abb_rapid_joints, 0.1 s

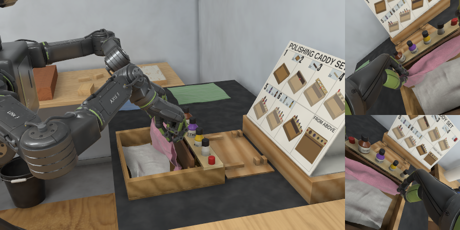R joints 79 60 -71 117 61 -76 56, 495 -225 138, -1 6 -100, 100 4 0, 0, tips 12 46 121, 22 45 124, 6 60 123, -10 43 56, -22 42 50. L joints 93 17 -91 105 -125 86 -89, 487 -21 128, 0 -5 -100, -100 -2 0, 0, tips 15 -37 123, 25 -48 125, 5 -55 123, -10 -43 56, -22 -42 51. Torso joints 372. Base. Camera 332 -1124 591, 18 91 -39, 98 -21 -5
T_ROB_R: MoveAbsJ [78.5,59.7,-71.3,117.2,60.5,-76.2,56.4], vmax, fine, tool0;
T_ROB_R: g_MoveTo 0.0;
T_ROB_R: Set_thumb [12.2,46.4,120.6];
T_ROB_R: Set_index [22.3,45.3,123.9];
T_ROB_R: Set_middle [6.0,60.3,122.8];
T_ROB_R: Set_ring [-10.5,42.6,55.5];
T_ROB_R: Set_little [-22.1,41.6,50.5];
T_ROB_L: MoveAbsJ [92.8,17.5,-90.7,105.3,-124.6,86.4,-88.6], vmax, fine, tool0;
T_ROB_L: g_MoveTo 0.0;
T_ROB_L: Set_thumb [15.3,-37.5,122.9];
T_ROB_L: Set_index [25.4,-48.3,125.1];
T_ROB_L: Set_middle [5.3,-55.1,122.9];
T_ROB_L: Set_ring [-9.8,-42.8,55.7];
T_ROB_L: Set_little [-22.0,-42.1,50.9];
Set_torso [371.9];
Set_base [0.0,0.0,0.0];

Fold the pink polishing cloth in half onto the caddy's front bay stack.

T_ROB_R: MoveAbsJ [78.2,60.8,-71.1,119.2,60.5,-76.6,57.3], vmax, fine, tool0;
T_ROB_R: Set_thumb [17.2,54.0,117.6];
T_ROB_R: Set_index [20.0,37.2,120.3];
T_ROB_R: Set_middle [6.0,59.4,122.4];
T_ROB_R: Set_ring [-10.7,42.6,55.8];
T_ROB_R: Set_little [-21.5,41.3,50.8];
T_ROB_L: MoveAbsJ [92.7,17.4,-90.8,106.7,-124.7,87.2,-87.3], vmax, fine, tool0;
T_ROB_L: Set_thumb [16.6,-51.1,117.9];
T_ROB_L: Set_index [20.6,-37.9,120.6];
T_ROB_L: Set_middle [5.3,-52.3,121.6];
T_ROB_L: Set_ring [-9.9,-42.9,55.3];
T_ROB_L: Set_little [-21.7,-42.2,51.0];
Set_base [0.0,0.1,0.0];
